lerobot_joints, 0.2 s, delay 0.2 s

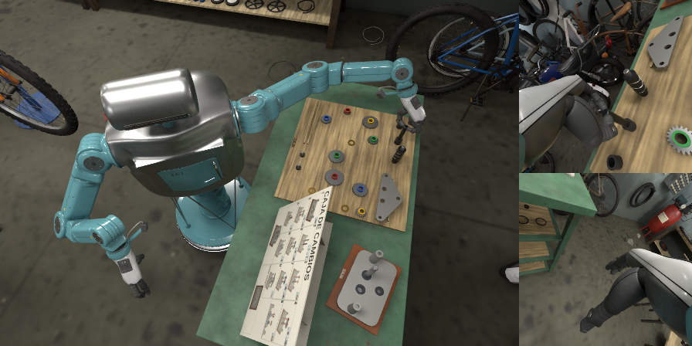R joints 31 42 -22 144 31 -107 48, 425 -226 17, -10 0 -100, 100 0 -10, 96, tips 15 -12 123, 21 106 124, 4 106 125. L joints 125 124 -88 65 95 -71 -38, 194 791 96, 2 1 -100, -91 -40 -3, 3, tips 18 -33 106, 18 -58 108, 6 -44 72. Torso joints 170. Base. Camera 741 138 1026, -49 8 -87, 26 96 -6
{"right_j1.pos": 31.2, "right_j2.pos": 41.8, "right_j3.pos": -22.5, "right_j4.pos": 143.8, "right_j5.pos": 31.0, "right_j6.pos": -106.9, "right_j7.pos": 47.6, "right_grip.pos": 100, "right_thumb_x.pos": 15.0, "right_thumb_y.pos": -12.0, "right_thumb_z.pos": 123.1, "right_index_x.pos": 21.2, "right_index_y.pos": 105.6, "right_index_z.pos": 124.3, "right_middle_x.pos": 4.0, "right_middle_y.pos": 106.3, "right_middle_z.pos": 125.3, "left_j1.pos": 125.1, "left_j2.pos": 123.8, "left_j3.pos": -87.6, "left_j4.pos": 65.2, "left_j5.pos": 94.8, "left_j6.pos": -71.2, "left_j7.pos": -38.4, "left_grip.pos": 3, "left_thumb_x.pos": 18.1, "left_thumb_y.pos": -32.9, "left_thumb_z.pos": 105.9, "left_index_x.pos": 18.3, "left_index_y.pos": -58.0, "left_index_z.pos": 107.5, "left_middle_x.pos": 6.4, "left_middle_y.pos": -43.7, "left_middle_z.pos": 71.9, "t1.pos": 169.7, "forward.pos": 0.0, "left.pos": 0.0, "turn_left.pos": 0.0}

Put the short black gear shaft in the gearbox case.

{"right_j1.pos": 31.2, "right_j2.pos": 41.8, "right_j3.pos": -22.4, "right_j4.pos": 143.8, "right_j5.pos": 31.0, "right_j6.pos": -106.9, "right_j7.pos": 47.6, "right_grip.pos": 100, "right_thumb_x.pos": 15.0, "right_thumb_y.pos": -12.0, "right_thumb_z.pos": 123.1, "right_index_x.pos": 21.2, "right_index_y.pos": 105.6, "right_index_z.pos": 124.3, "right_middle_x.pos": 4.0, "right_middle_y.pos": 106.3, "right_middle_z.pos": 125.3, "left_j1.pos": 124.0, "left_j2.pos": 123.4, "left_j3.pos": -85.6, "left_j4.pos": 65.2, "left_j5.pos": 94.7, "left_j6.pos": -72.4, "left_j7.pos": -37.9, "left_grip.pos": 0, "left_thumb_x.pos": 19.1, "left_thumb_y.pos": -47.9, "left_thumb_z.pos": 97.9, "left_index_x.pos": 21.3, "left_index_y.pos": -43.0, "left_index_z.pos": 99.4, "left_middle_x.pos": 6.4, "left_middle_y.pos": -43.7, "left_middle_z.pos": 67.1, "t1.pos": 169.7, "forward.pos": 0.0, "left.pos": -0.1, "turn_left.pos": 0.0}
